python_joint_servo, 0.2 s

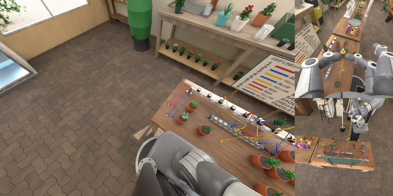R joints 113 33 142 111 162 -145 61, 388 -209 657, 16 -82 -56, -97 -23 5, 6, tips 0 -17 159, 30 94 176, 0 12 161, -30 95 176. Torso joints 746. Base. Head 35 61. Camera -6 194 858, 40 28 -87, 57 -82 0
arm.servo_j([1.965, 0.580, 2.487, 1.939, 2.827, -2.526, 1.066])
arm.gripper.move(0.006)
arm.move_thumb(0.000, -0.017, 0.159)
arm.move_index(0.030, 0.094, 0.176)
arm.move_middle(0.000, 0.012, 0.161)
arm.move_ring(-0.030, 0.095, 0.176)
torso.move(0.746)
base.move(0.000, 0.000, 0.000)
head.move(0.612, 1.061)

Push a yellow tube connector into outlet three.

arm.gripper.move(0.000)
arm.move_thumb(0.000, -0.009, 0.154)
arm.move_index(0.030, 0.093, 0.177)
arm.move_middle(0.000, 0.000, 0.154)
base.move(0.000, 0.000, -0.001)
